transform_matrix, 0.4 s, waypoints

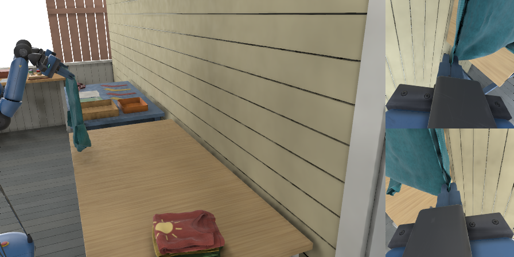R 572 -150 471, 83 2 -56, 56 2 83, 4. L 565 145 471, 83 1 -56, -56 -1 -83, 5. Base. Camera 475 -1866 753, 36 87 -33, 92 -39 -3
right matrix: -0.022 0.558 0.830 0.572 1.000 0.015 0.016 -0.150 -0.004 0.830 -0.558 0.471; gripper: 0.004
left matrix: 0.016 -0.560 0.828 0.565 -1.000 -0.011 0.012 0.145 0.003 -0.828 -0.560 0.471; gripper: 0.005
base: 0.000 0.000 0.000

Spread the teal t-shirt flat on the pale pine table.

right matrix: -0.021 0.557 0.831 0.571 1.000 0.016 0.015 -0.150 -0.005 0.831 -0.557 0.472; gripper: 0.000
left matrix: 0.016 -0.559 0.829 0.563 -1.000 -0.011 0.012 0.145 0.003 -0.829 -0.559 0.472; gripper: 0.000
